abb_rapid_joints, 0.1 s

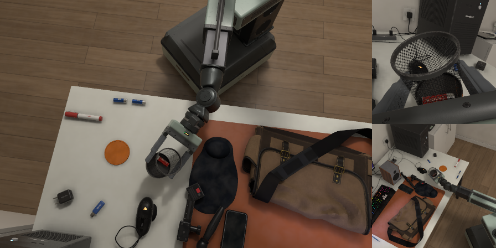R joints -44 107 110 30 50, 740 510 854, 95 28 -17, 32 -87 37, 79. Torso joints 398. Camera 737 644 1706, -16 -22 -96, -80 61 0
MoveAbsJ [-44.5,107.2,109.9,29.7,50.3], vmax, fine, tool0;
g_MoveTo 79.1;
Set_torso [397.6];

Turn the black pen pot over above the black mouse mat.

MoveAbsJ [-46.1,98.7,107.0,30.4,43.7], vmax, fine, tool0;
g_MoveTo 69.3;
